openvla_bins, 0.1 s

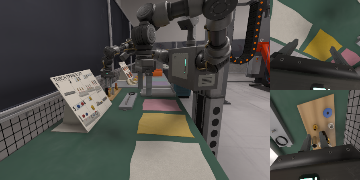R -227 -38 1260, 3 97 23, -99 0 11, 28. L 38 -4 598, 3 97 23, -22 -22 95, 110. Base. Camera 349, -3 -97 -23

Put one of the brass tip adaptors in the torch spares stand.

128 131 129 128 128 128 65 128 128 128 128 128 128 255 128 128 128
